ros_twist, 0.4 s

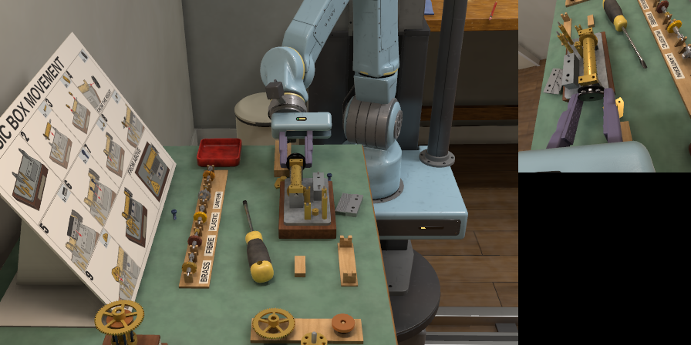R 442 -190 51, 87 0 -50, 0 -100 0, 30. Base. Camera 1441 -172 641, -85 -6 -52, -5 100 -4

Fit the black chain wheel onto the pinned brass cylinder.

twist: {linear: {x: 0.009, y: 0.001, z: 0.000}, angular: {x: 0.00, y: 0.00, z: 0.00}}
gripper: {position: 0.000}
cmd_vel: {linear: {x: 0.000, y: 0.000}, angular: {z: 0.000}}
